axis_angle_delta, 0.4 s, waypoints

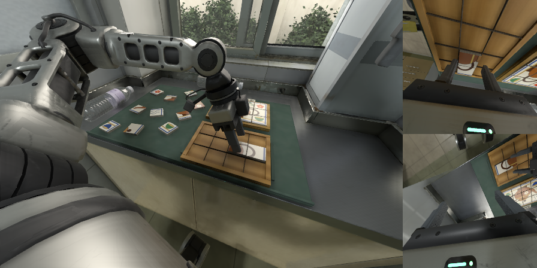R 399 -99 261, 0 0 -100, 0 100 0, 110. L 378 111 48, 10 -41 -90, 97 23 0, 56. Base. Head 34 42. Camera 109 47 300, 61 42 -67, 56 -83 0

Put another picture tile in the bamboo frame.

right position: 0.0 0.0 0.0
left position: 7.5 11.8 1.7; rotation: 0.54 0.07 -0.84 16.6
base: 0.0 0.0 0.0
head: -0.1 -0.1
